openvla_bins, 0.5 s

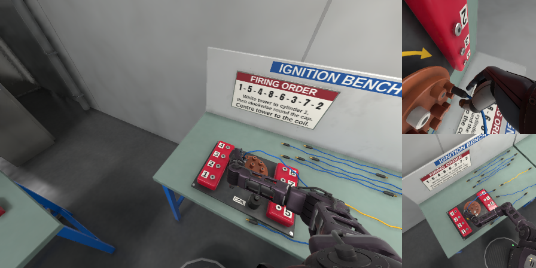R 206 116 758, 75 5 66, -52 -57 64, 13, tips 13 22 104, 13 57 105, 5 37 61, -8 34 56, -18 33 50. Base. Camera 1568, 0 -70 -72

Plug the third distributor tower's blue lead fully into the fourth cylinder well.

164 153 71 132 115 189 52 128 128 128 128 128 128 129 127 129 128 128 128 128 128 128 128 128 128
